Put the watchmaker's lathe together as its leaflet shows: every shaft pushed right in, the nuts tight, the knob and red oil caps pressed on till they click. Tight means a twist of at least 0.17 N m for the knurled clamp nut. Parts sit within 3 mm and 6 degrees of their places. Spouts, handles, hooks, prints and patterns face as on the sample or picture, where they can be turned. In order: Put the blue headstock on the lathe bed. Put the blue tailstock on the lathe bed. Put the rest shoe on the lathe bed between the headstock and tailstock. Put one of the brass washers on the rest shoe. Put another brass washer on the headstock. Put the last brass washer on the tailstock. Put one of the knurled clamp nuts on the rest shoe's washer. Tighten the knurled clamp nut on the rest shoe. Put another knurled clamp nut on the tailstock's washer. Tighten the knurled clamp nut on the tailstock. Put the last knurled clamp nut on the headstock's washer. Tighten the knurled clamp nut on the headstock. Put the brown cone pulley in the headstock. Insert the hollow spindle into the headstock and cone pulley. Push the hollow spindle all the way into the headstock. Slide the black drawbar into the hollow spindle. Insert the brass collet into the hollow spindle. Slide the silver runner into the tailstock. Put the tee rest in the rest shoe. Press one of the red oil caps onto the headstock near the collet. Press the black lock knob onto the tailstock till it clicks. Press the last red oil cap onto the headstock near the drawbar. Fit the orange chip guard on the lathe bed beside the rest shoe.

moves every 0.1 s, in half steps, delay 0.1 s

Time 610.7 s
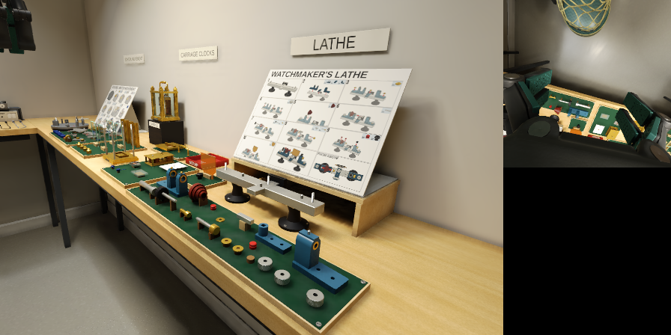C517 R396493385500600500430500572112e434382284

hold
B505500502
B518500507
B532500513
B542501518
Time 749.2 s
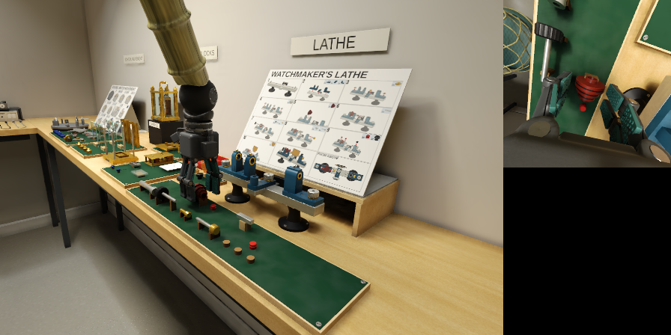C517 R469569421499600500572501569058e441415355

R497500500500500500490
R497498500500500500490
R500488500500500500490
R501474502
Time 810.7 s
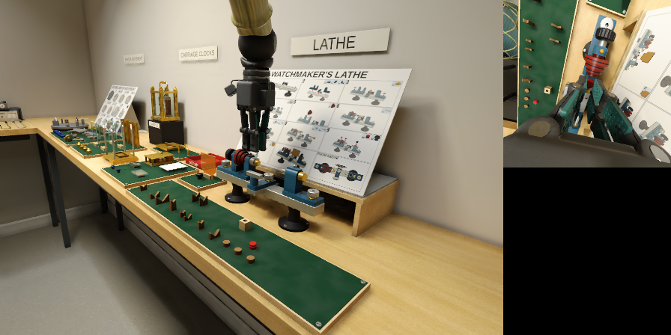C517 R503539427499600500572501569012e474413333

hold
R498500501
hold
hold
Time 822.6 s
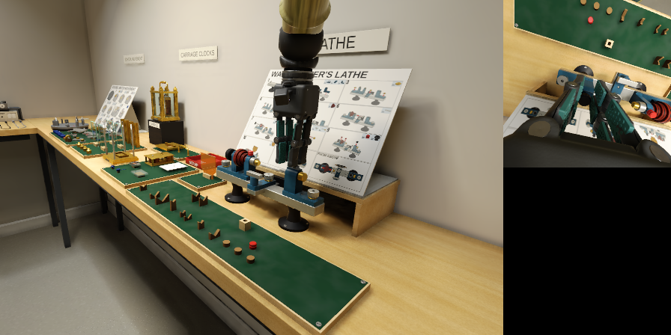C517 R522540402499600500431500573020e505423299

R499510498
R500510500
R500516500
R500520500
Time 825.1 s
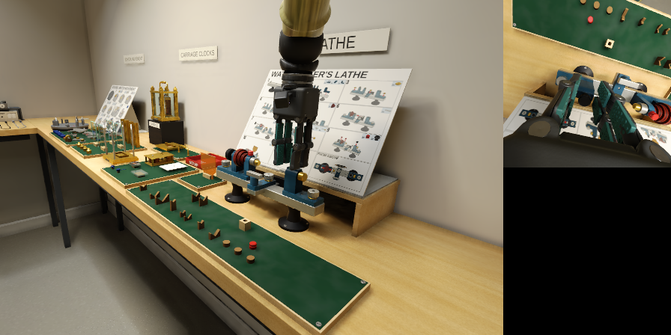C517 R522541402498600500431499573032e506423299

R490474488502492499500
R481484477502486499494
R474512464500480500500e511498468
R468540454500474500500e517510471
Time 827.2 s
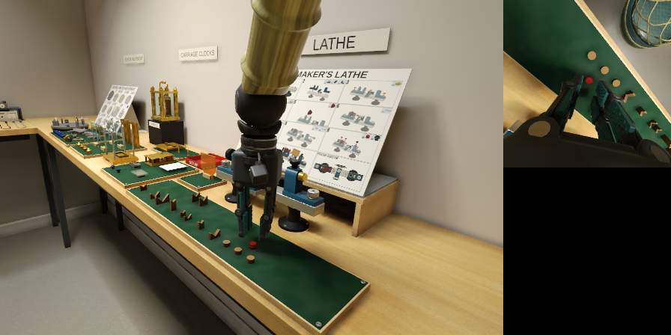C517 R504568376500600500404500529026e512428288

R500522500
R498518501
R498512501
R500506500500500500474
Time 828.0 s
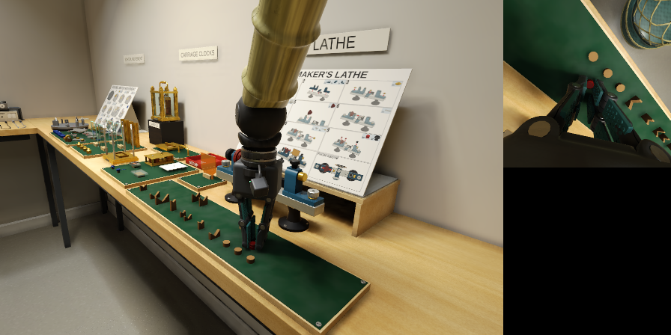C517 R504573376499600500404499528012e513430291

R497488502
R498476507500496500500e499494493
R495460522500490500500e498492494
R490448542500482500500e494492505
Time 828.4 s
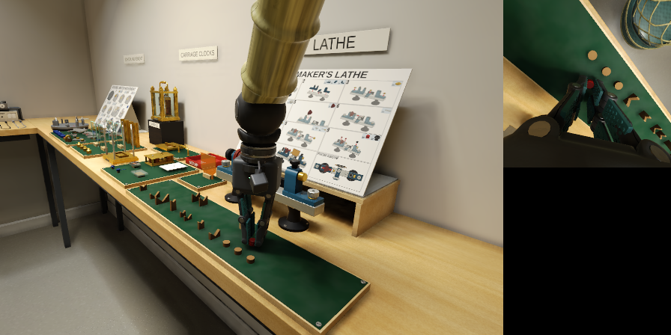C517 R504571376499600500404499527012e513429290

R486440560499474498500e490492516
R482436571499468498500
R482434576500466500500
R482436576501466502500
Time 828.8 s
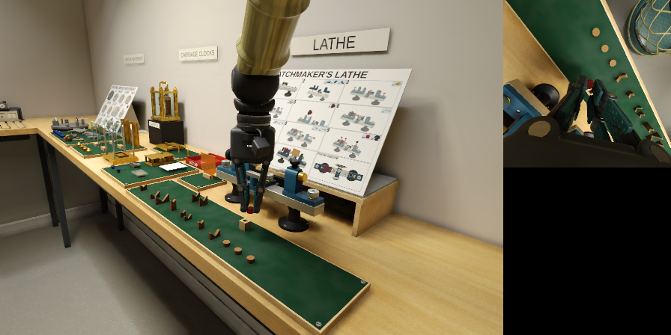C517 R501558388500600500400500509012e510427293

R482446573501468502500e492506535
R483456572500468500500e492510537
R482464576500466500500e489514547
R479468583500462500500e485518555
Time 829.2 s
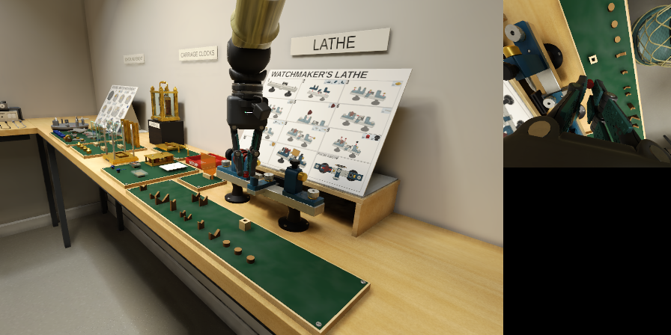C517 R497545405499600499401499483012e508428301

R480470590502460499500e483522562
R478474592502460499500e480526565
R477482587502462499500
R480492580502464499500
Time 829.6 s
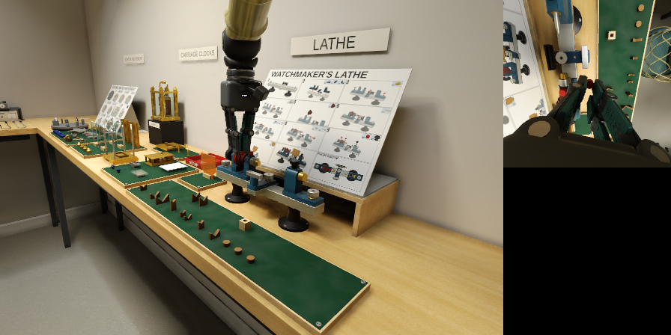C517 R493538424499600499411499454012e504433315

R484500567501470502500
R488506553501476502500
R492508535502484499500
R495508519502490499500
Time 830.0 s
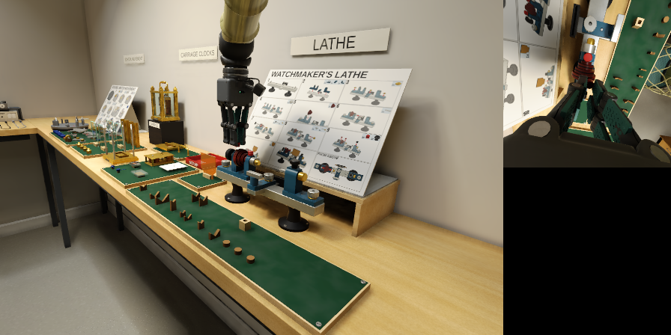C517 R490538439499600499424499435012e500439327

R497506510
R499504506500498500500
hold
hold
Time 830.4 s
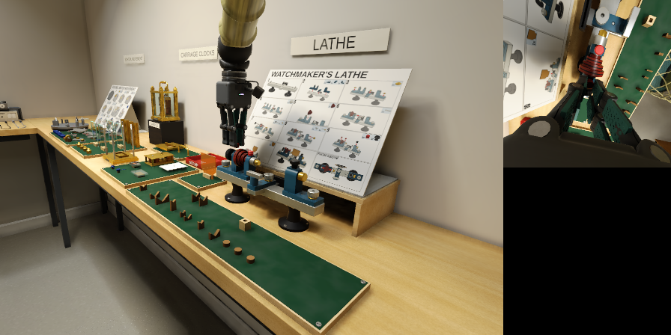C517 R489539442499600500427499431012e499441330

hold
hold
hold
hold
hold
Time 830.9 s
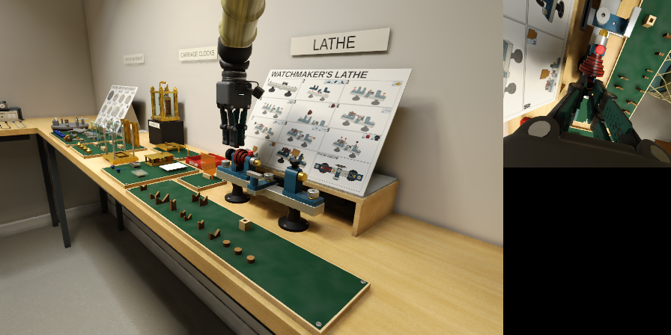C517 R489540442499600499428499431012e499441330

hold
hold
hold
R499500498
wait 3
R500502500
R502506499502500499500e507508497
R502508499e507508497
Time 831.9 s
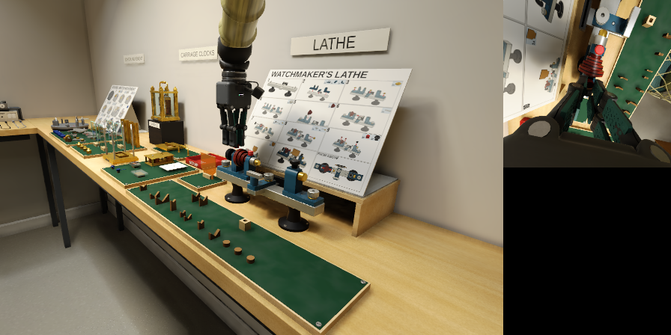C517 R489540442499600499427499431012e499441330

R502508499
R500510500
R500512500
R500516500
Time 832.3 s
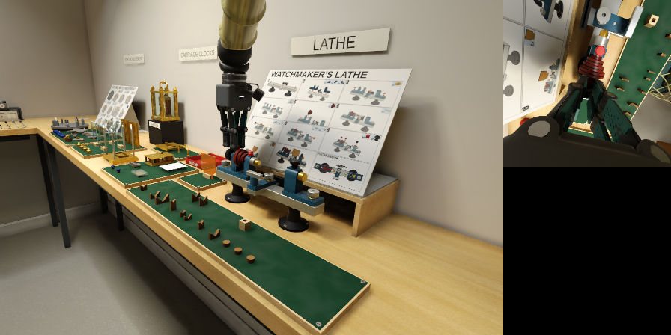C517 R489541442500600500427500431012e500442330

R499514498
R499516498
R499522498
R499526498
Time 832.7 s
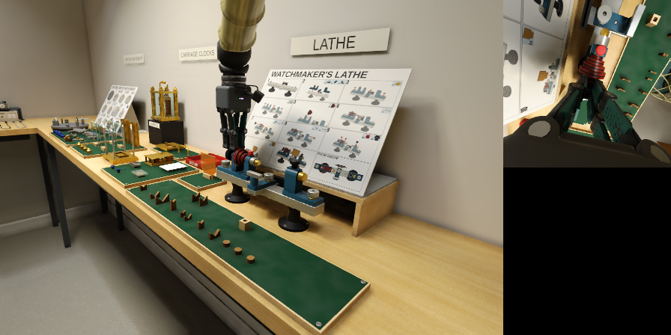C517 R489542442501600501428501431012e499442330

R500530497
R500534497
R501502502500500500500
R500502500500500503500
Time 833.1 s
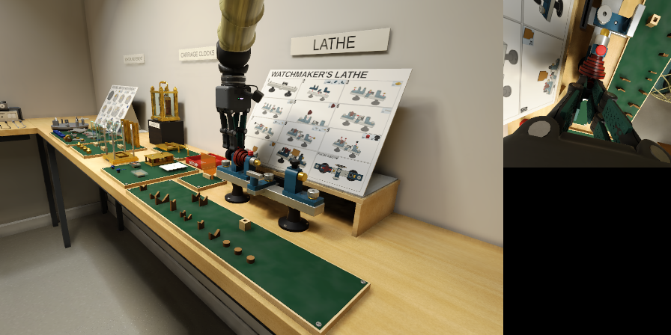C517 R489542442501600500427501431012e499442331

hold
hold
hold
hold
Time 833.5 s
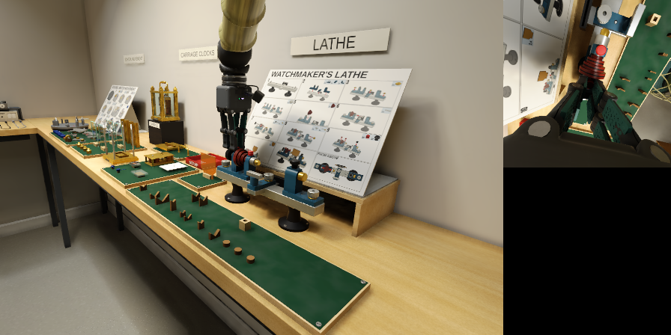C517 R489542442500600501427500431012e499442330

R500502500500500500513
R500502497
hold
hold
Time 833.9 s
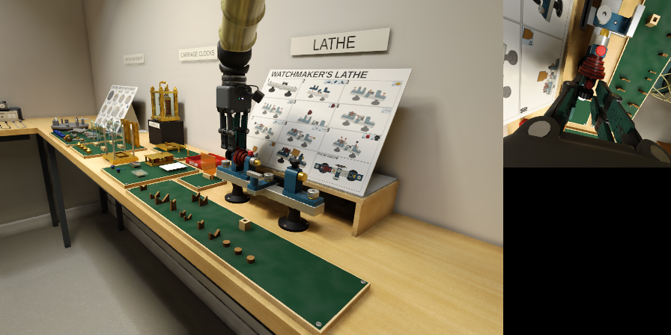C517 R489542442500600500427500431026e499442330

hold
R498488501
R498478504500504500500
R492476512500518500500
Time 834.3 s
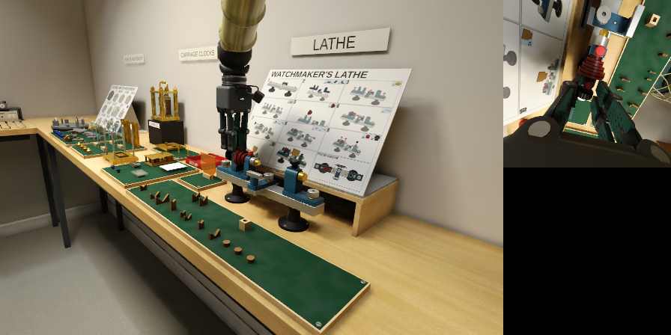C517 R489541442500600500427500431026e499442330

R485482522500532500500
R478496536500546500500e472500535
R475508546500558500540e465506546
R472516548500564500540e457506552
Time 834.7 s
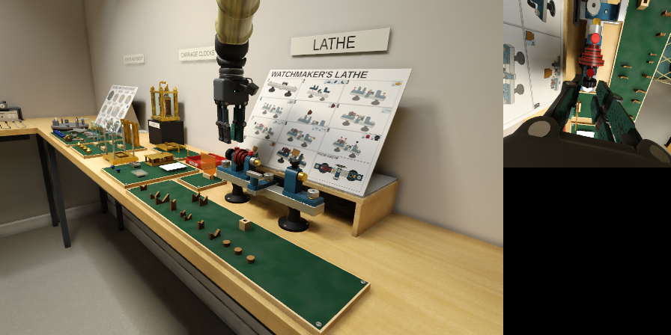C517 R486538447500600500414500450026e495439334

R472516548500564500540e456506551
R471516547500564500540e455508549
R471516547502564499526e453510547
R472518548502564499500
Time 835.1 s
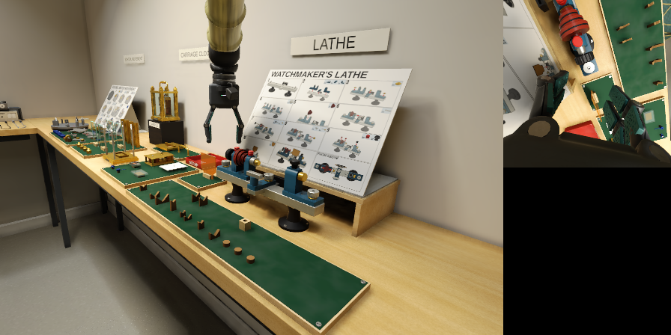C517 R480541457499600499400499497080e485441346

R472516548500564500500
R471518547500564500500
R472520545502562499500
R477524539502552499500e466526535
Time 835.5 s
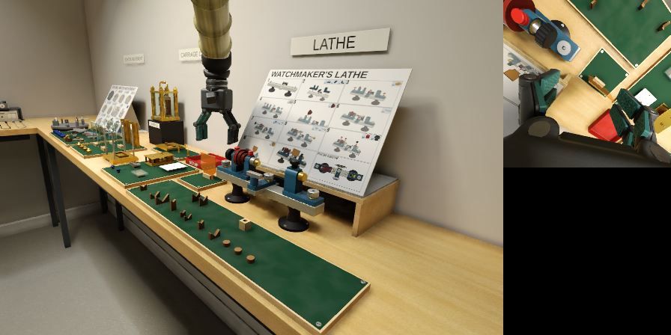C517 R474546468499600499411500545094e474445356

R484526528502540499500e477526526
R491526517501526502500e484520518
R495518509501512502500e490512510
R495510504502504499500e497506505
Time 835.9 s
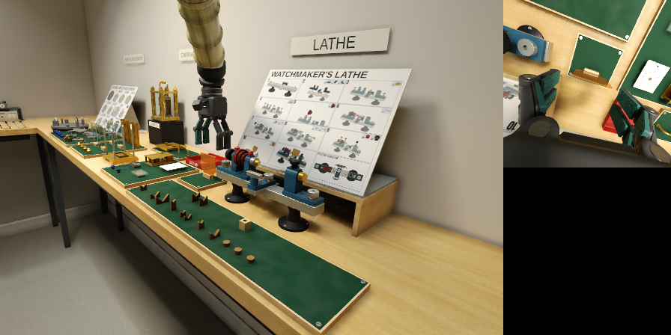C517 R471551475499600499429500571094e468450363

R497506500
R500502500500500500500
hold
hold
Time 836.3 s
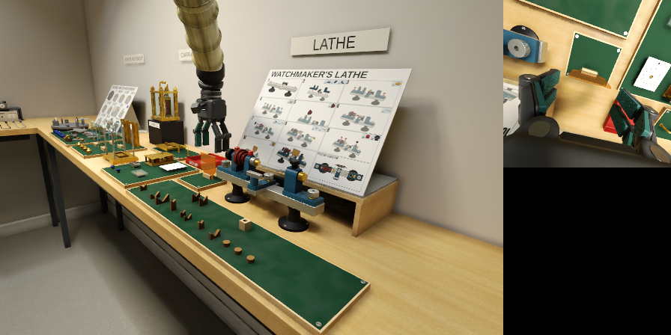C517 R470553475499600500431500572094e467451364

hold
hold
R500508500
R500518500500502500500
R500526500
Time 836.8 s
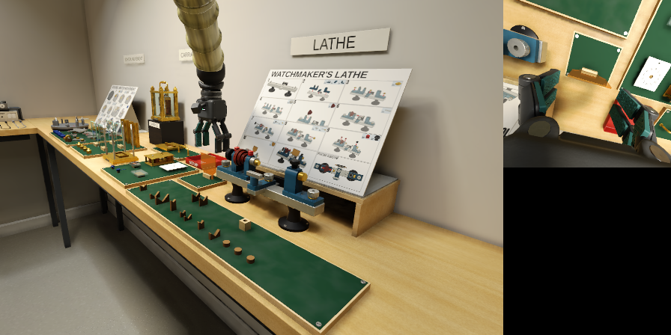C517 R470553475499600500431500572094e467452364

R500528500
R498524501
R498516501
R500510500
